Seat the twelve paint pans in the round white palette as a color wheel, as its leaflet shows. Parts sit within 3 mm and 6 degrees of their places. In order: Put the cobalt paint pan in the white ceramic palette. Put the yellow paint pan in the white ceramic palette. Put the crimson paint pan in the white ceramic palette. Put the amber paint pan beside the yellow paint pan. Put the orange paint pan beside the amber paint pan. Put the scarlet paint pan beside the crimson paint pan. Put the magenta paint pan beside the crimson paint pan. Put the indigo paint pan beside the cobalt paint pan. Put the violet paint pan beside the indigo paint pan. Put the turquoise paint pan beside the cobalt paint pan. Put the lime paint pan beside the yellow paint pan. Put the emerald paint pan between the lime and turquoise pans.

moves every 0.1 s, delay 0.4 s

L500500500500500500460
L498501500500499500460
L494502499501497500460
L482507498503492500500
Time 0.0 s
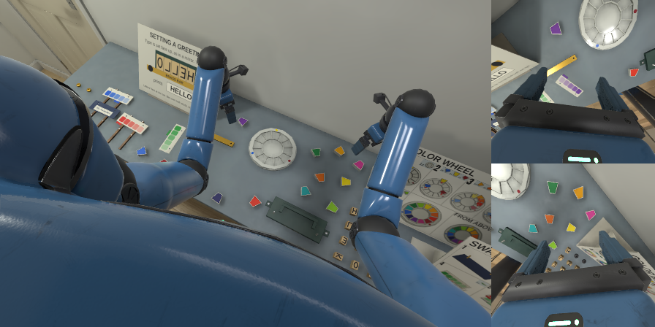C564 R601672349503599511591493540094e573640272 L485677387510599507539502408094e465645309 E525565

L467513498506486501469
L455518497508480501500
L448521496509476500500
L444523495509475500500
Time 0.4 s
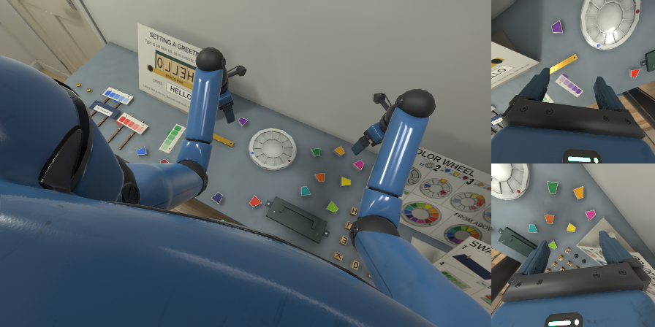C564 R601673349503599511591493540094e573640272 L479679386509599511547505412063e463646307 E525565

L442524495508475500500
L443523495507475500500
L443524495505474499500
L443524494502474498500
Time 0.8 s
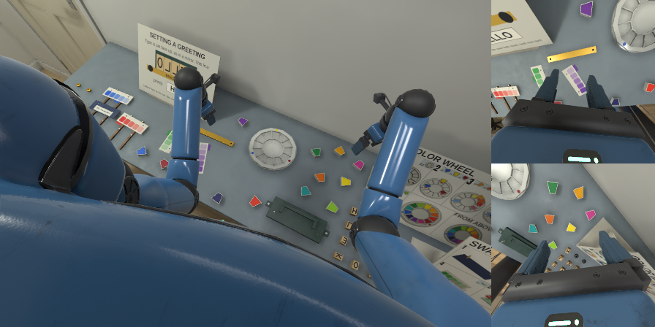C564 R602672349503599511591493540094e573640272 L456689385502597525575515436053e458651294 E525565

L443524493499475497500
L443524492497475496500
L443525491494475495500
L444526491491475494500
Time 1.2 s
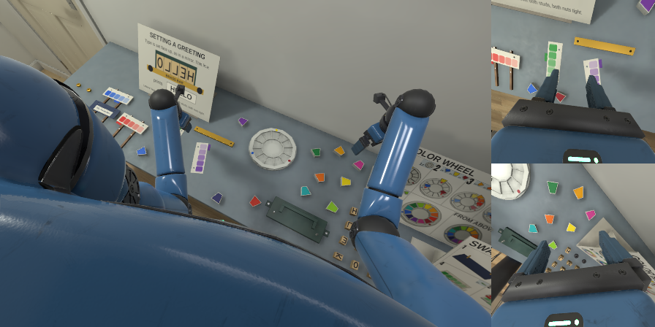C564 R601672349503599511591493540094e573640272 L434698383495595530593516466053e454652288 E525565

L445527491489475493500
L450528491489477494500
L457529492489480495500
L467525494491485496500
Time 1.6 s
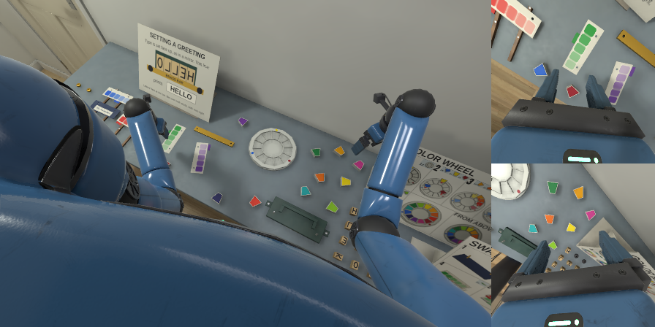C564 R602672349503599511591493540094e573640272 L409710379493598519600506502053e447650295 E525565

L481515497495491498500
L492507498498495499500
hold
L500499500
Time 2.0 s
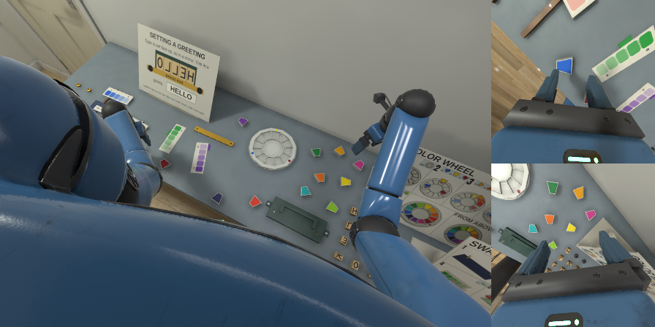C564 R602672349503599511591493540094e573640272 L390722375499600502595500532053e433641309 E525565

L500499500
hold
L499501500
L500503500
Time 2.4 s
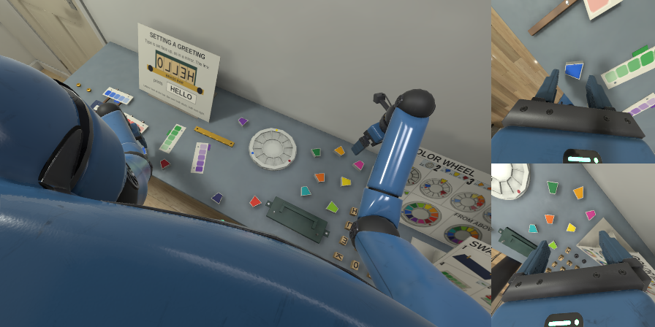C564 R601673349503599511591493540094e573640272 L388724375500600500593500536053e430639312 E525565

L500506501500499500500
L500512501
L500515501
L500516501
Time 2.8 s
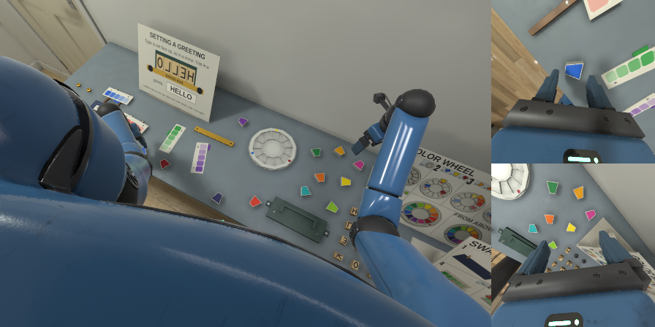C564 R602672349503599511591493540094e573640272 L388725375500600500593500536053e430639312 E525565

L500514500500499500473
L499509500
L499504500
L500501500
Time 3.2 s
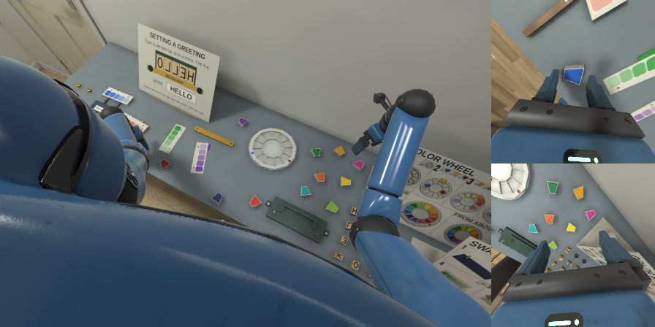C564 R602672349503599511591493540094e573640272 L388732375500600500593500537053e428636316 E525565

hold
hold
hold
hold
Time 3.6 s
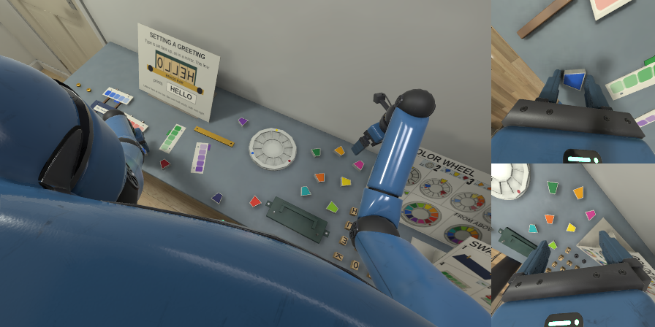C564 R602672349503599511591493540094e573640272 L388734375500600500593500538036e426634318 E525565

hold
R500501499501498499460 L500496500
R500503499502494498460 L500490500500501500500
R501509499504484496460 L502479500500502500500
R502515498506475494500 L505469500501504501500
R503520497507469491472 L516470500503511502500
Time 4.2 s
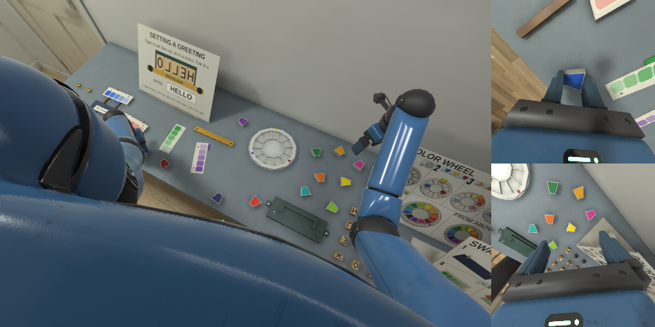C564 R602673349503599512591492541094e573640271 L388733375500600500593500538036e426634318 E525565

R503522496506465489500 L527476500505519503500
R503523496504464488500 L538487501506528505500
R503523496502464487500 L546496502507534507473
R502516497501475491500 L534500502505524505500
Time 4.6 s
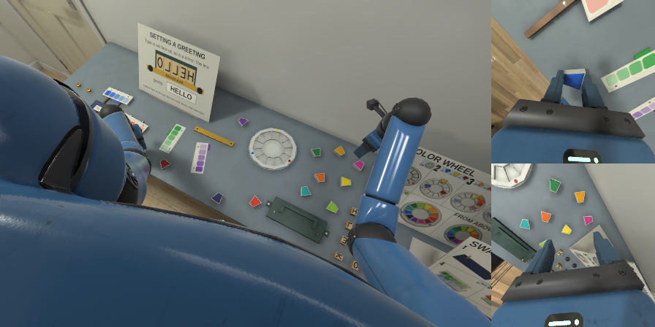C564 R602679348507598521570480569054e571644264 L391722376498600503596501529037e434642309 E525565

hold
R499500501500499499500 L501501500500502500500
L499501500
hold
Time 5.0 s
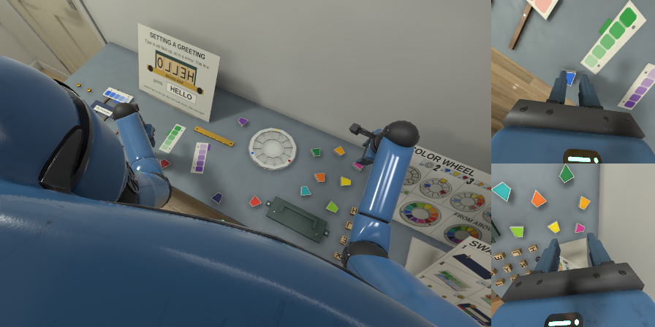C564 R603688347510595529526469592053e568648257 L407718376493599513599508489025e445649297 E525565

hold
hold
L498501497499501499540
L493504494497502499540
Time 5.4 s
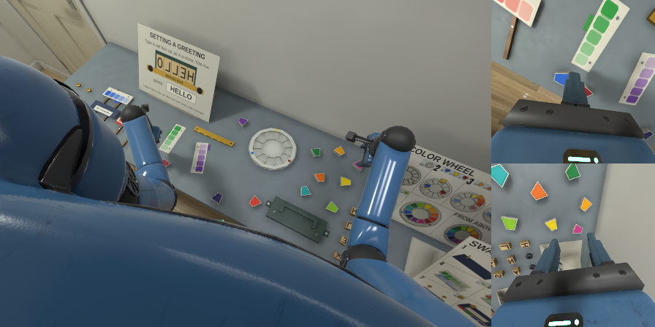C564 R603688347511595529524469592053e568648257 L408719376493599513599508488000e446649297 E525565

L486509490493504497540
L482513486491506496540
L485510488493505497537
L491506492495503498500
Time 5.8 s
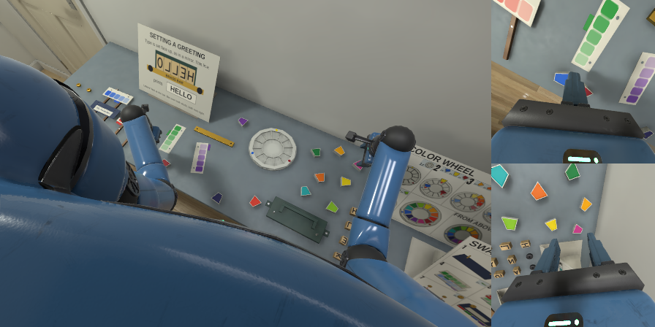C564 R603688347511595529525469592053e568648257 L406719375494599511599507486002e444649298 E525565

hold
hold
L500499499500500500500
hold
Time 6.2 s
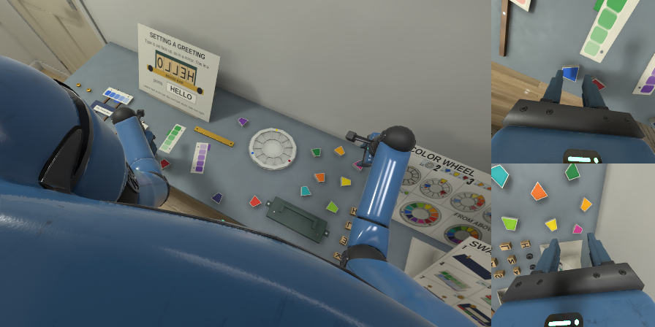C564 R603688347511595529525469592053e568648257 L400724370500600501598500479053e440646302 E525565

hold
L500502500
L499505500
L499510500500499500500
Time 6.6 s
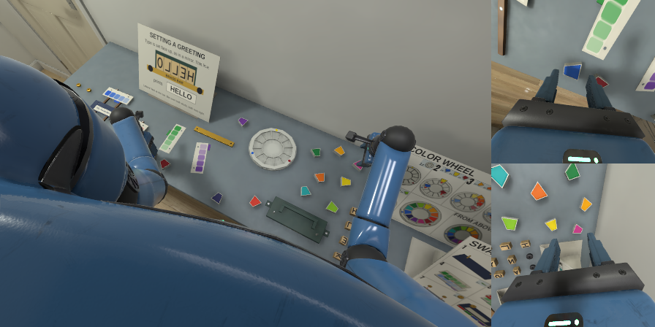C564 R603688347511595529525469592053e568648257 L400724370500600500598500478053e439646303 E525565

L499515499
L499517500
L500515500500500500473
L500511500
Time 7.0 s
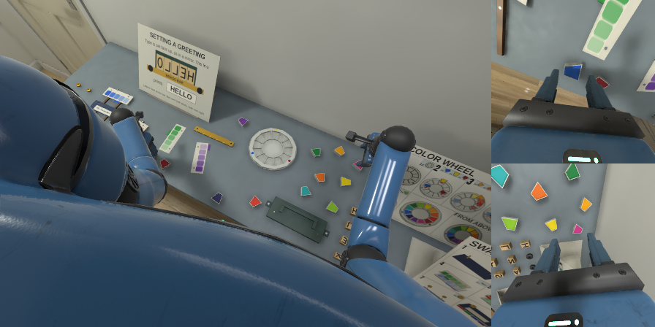C564 R603688347511595529525469592053e568648257 L400726370500600500598500479053e439646304 E525565

L500507500
hold
hold
hold
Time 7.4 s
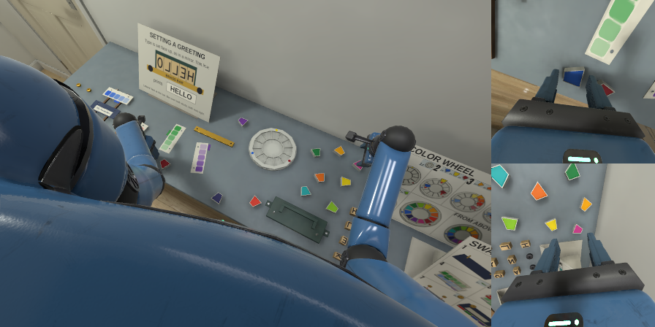C564 R603688347511595529525469592053e568648257 L399733370500600500598500479051e437644306 E525565

hold
hold
R500501500500497499500 L500496500
R500504499500494498500 L500490500
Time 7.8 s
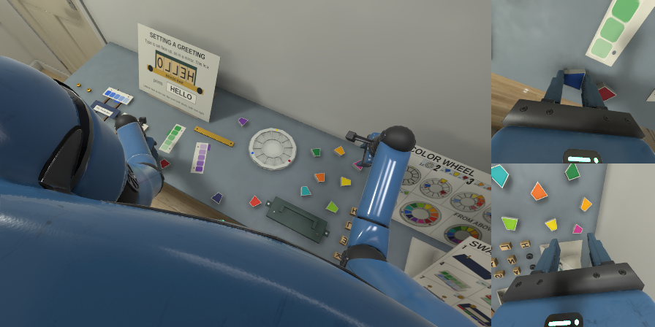C564 R603688347511595529525469592053e568648257 L399734370500600500598500479036e437644307 E525565

R501510497499486496500 L502478500500501500500
R502515496499476493500 L506469500501504501500
R502520495498470490500 L517470501504511502500
R502523495497466488500 L530477502506519503500
R503523495497465488500 L542488503507527505500
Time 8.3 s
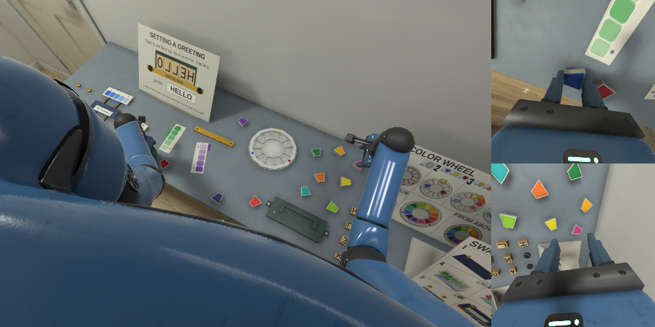C564 R603690347511595530513469594053e568648256 L400729370500600500598500479036e439645304 E525565

R503523494496465488500 L551496505509533507500
R502523495496464488500 L554499505509536507500
R501523495497464488500 L555500505509536507500
R501525495498464489500 L555500505508535506500
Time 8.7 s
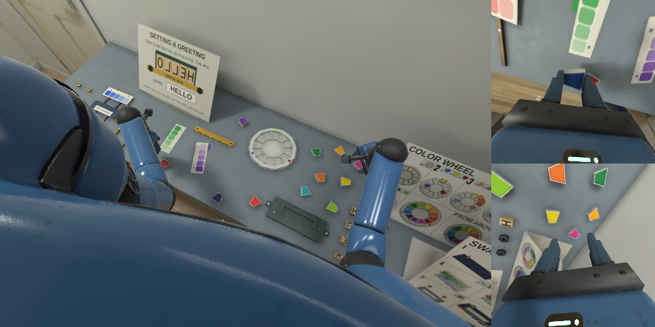C564 R604701344511594532455476586053e567649253 L414719371495599511585510448036e448650294 E525565

R501527495498465490500 L555500504506535506500
R501529495499468492500 L556500504504536506500
R500529497500472493500 L557500503502536505500
R500520498501482495500 L557500503500535505500
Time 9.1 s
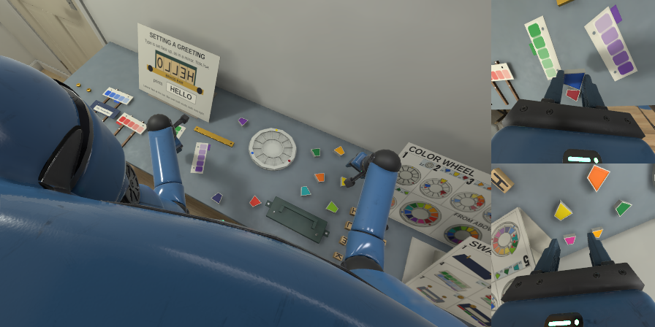C564 R605713342510594533413491549053e567650250 L438718374494596527544526414036e456653281 E525565

R500511499501491498500 L556500502499535506500
L556500501497535506500
R500500500 L556501501495535505500
R500499500500500500500 L556501501493535506500
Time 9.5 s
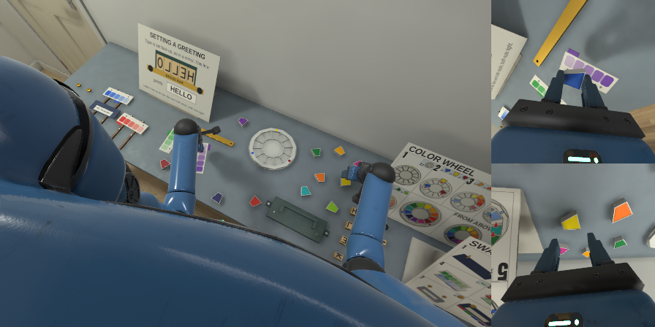C564 R605723341506593536401500516053e567650250 L463718375501595530491530405036e458654278 E525565

R500500500 L555501500492536507500
L555502500491536506500
L554505500490535506500
L548511499490532506500
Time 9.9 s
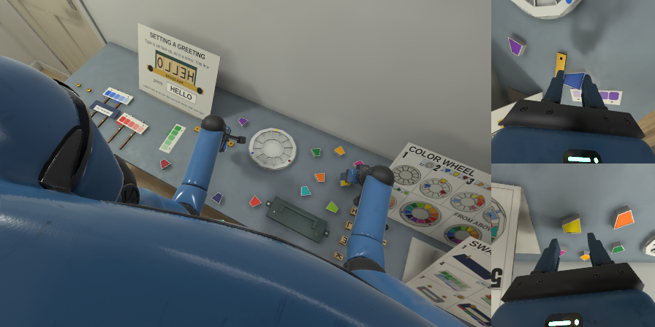C564 R605724341505593536401500515053e568650250 L485719375505597522447521418036e462653286 E525565

L540515499492527505500
L526512499495517503500
L513506499497508501500
L504502499499504500500
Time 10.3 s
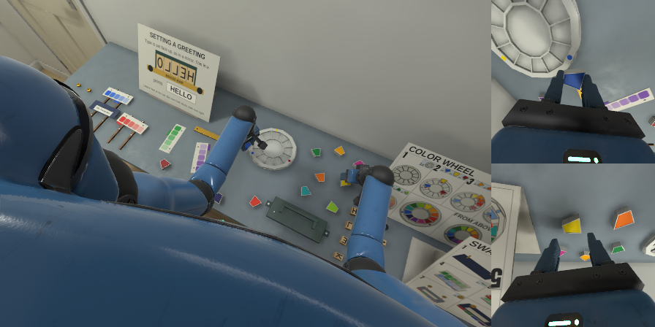C564 R605724341505593536401500515053e568650250 L508722375502600506411505455036e472648301 E525565

L500500500500501500500
hold
L500499500
hold
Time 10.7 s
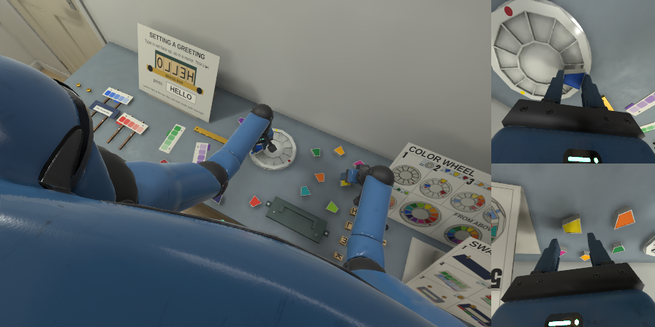C564 R605724341505593536401500515053e567650250 L515725375500600500404500471036e478644308 E525565

R500502500 L500503500
R500505499 L499506499
R500509499 L499507500
R500513500 L499509500
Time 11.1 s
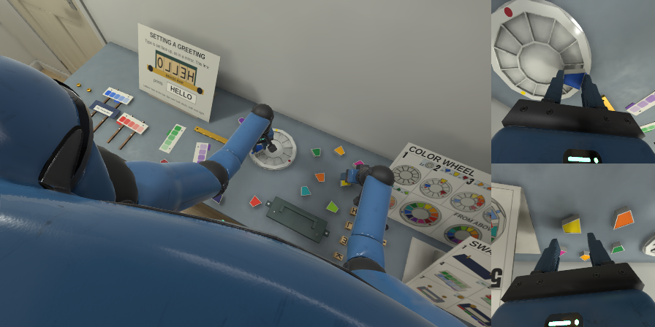C564 R605724341505593536401500515053e568650250 L515725375500600500404500471036e478644308 E525565

R499516500 L500508500
R500516500500500499473 L500506500
R500511500 L500504500
R500506500500500500500 L500504498
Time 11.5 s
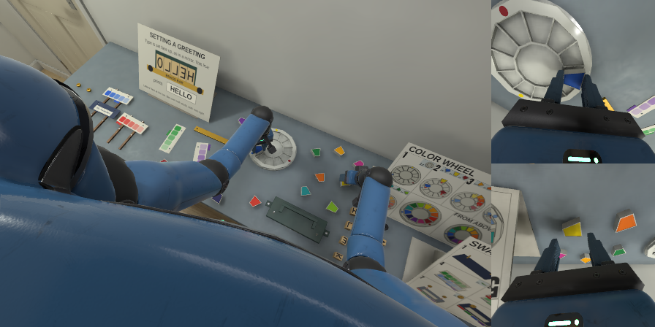C564 R605729341505593536401500515053e568650251 L515729375500600500404500471036e479643309 E525565

L500502499
L499501500
hold
R500500500
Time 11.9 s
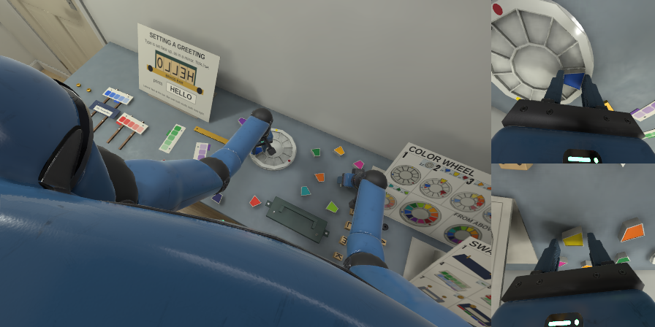C564 R605733341506593536401500515037e569649253 L515731374500600500404500471036e479643310 E525565

hold
hold
hold
hold
L499501500500500500517
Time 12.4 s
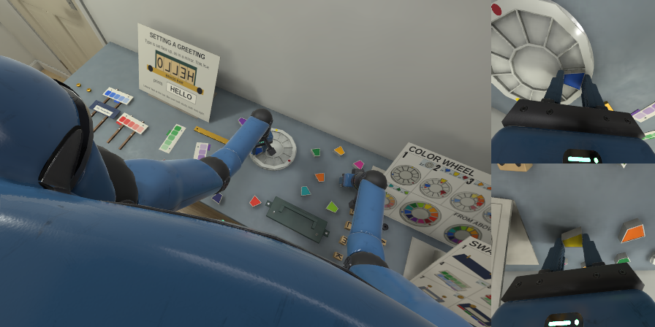C564 R605733341506593536401500515036e569649253 L515731375500600500404500471036e479642310 E525565

hold
hold
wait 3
R500499499 L501498500
R500497499 L501497500
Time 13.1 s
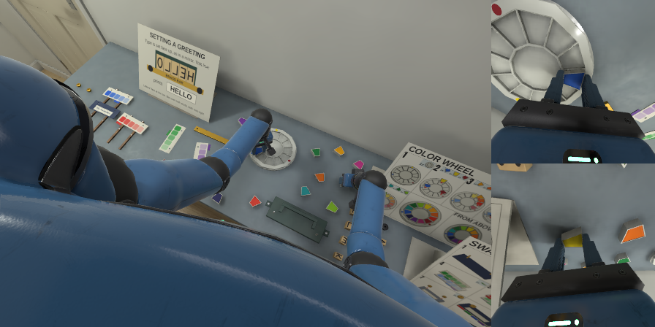C564 R605733341506593536401500515036e569649253 L515732375500600500404500471053e479642310 E525565

R500491500500501500500 L500492499
R500483500500502501500 L499483499501501500500
R499473501500507502500 L498473500504507498500
R499463502500514503500 L495464498508514497500
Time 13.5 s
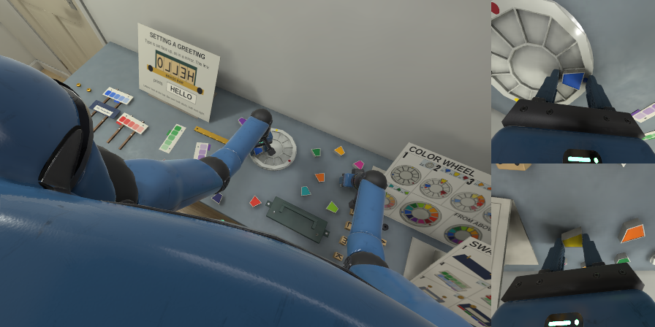C564 R605733341506593536401500515036e569649253 L515731375500600500404500471053e479642310 E525565

R499455504500521505500 L492455496512521496500
R499450504500528507500 L489448495515528497500
R499449505501532509500 L487448494515533500500
R498454507502533510500 L487452494513534503500
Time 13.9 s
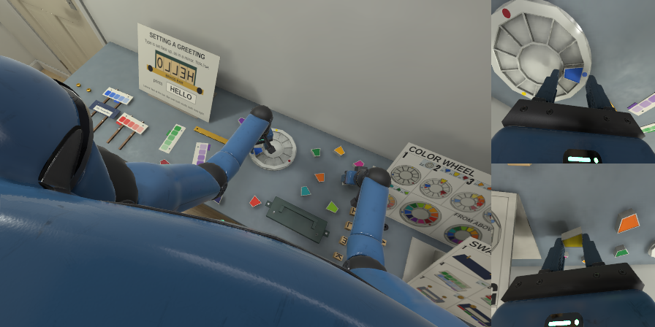C564 R605724341507593536403498523036e567650250 L514722374502600504402503478053e474647301 E525565

R499463508502534510500 L488461494512533505500
R499474508503534511500 L487472494510533507500
R498484507504533511500 L486482493507533509500
R498492506504533511500 L486491491506533511500
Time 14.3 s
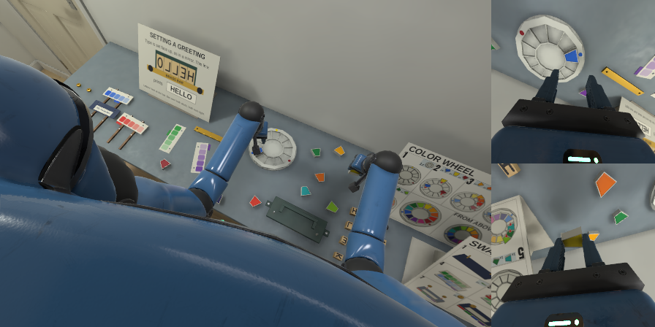C564 R605700344511594533427486566036e567650252 L509698372512596524404504529053e466652288 E525565

R498496507505533512500 L487497491505532511500
R498499507505533512500 L486499491504532511500
R498500507505533512500 L486500491504532512500
R498500507505533512500 L486500491505532511500
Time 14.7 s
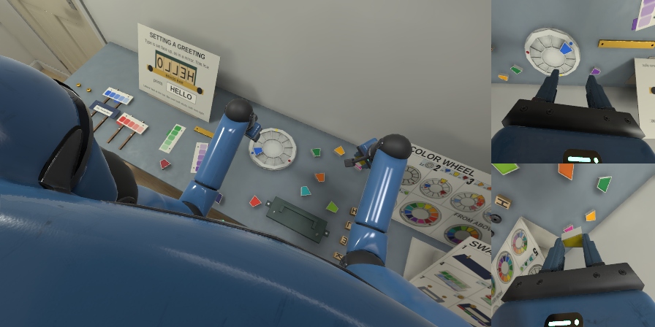C564 R604692347512594532472473592036e567649255 L503689368514595530431487572053e462653281 E525565

R498500506504531511500 L487500492506531510500
R498499505503528509500 L489500493506527509500
R498499504503522507500 L491500495506521507500
R499500502502513504500 L494499497504513504500
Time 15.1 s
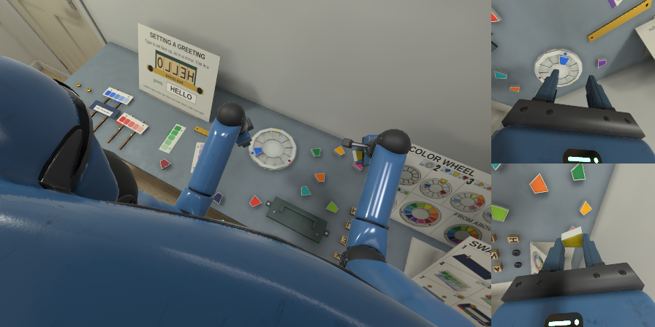C564 R603692350511594533526466590036e568648257 L497689364512595530477474594053e460654276 E525565

R500500501501506502500 L497499498502506502500
hold
hold
hold
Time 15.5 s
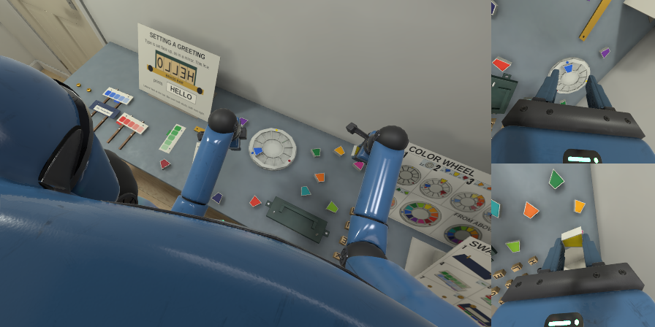C564 R602692352512594532556467576036e568647259 L493689362513593533509466593053e458654271 E525565

B501501503
L500500500 B503503514
B505506529
B508509543
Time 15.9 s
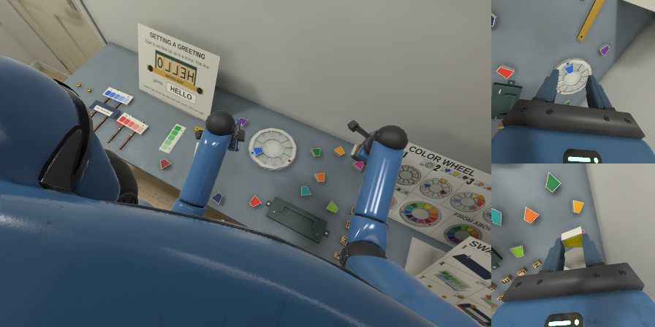C564 R602692352512594533559467574036e568647259 L493688362513593534512465593053e457654270 E525565

B511511554
B512513563
B512515568
B512515568
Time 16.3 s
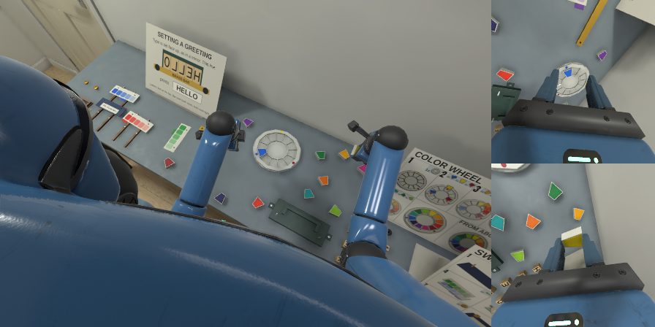C564 R602692352511594533559467574036e567647260 L493688363513593534512464593053e457654271 E525565

B512513564
B511511556
B508509545
B505506531
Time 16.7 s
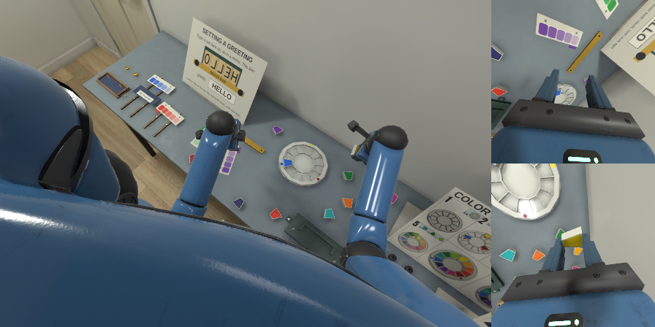C564 R602692352512594532559467574036e566647261 L493689362513593534512465593053e456654270 E525565

B503503516
hold
hold
hold
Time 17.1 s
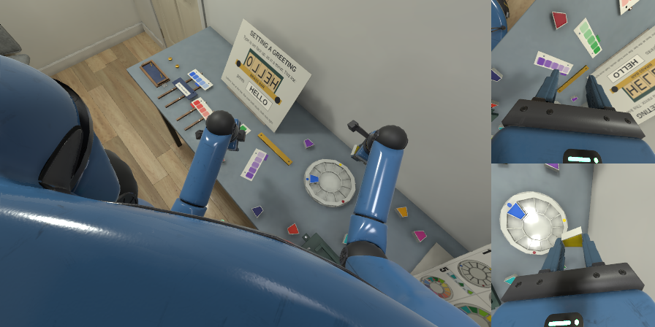C564 R603692352512594532558467574036e568647258 L493689362513593534512465593053e458654269 E525565

hold
hold
hold
R500502500 L500503500
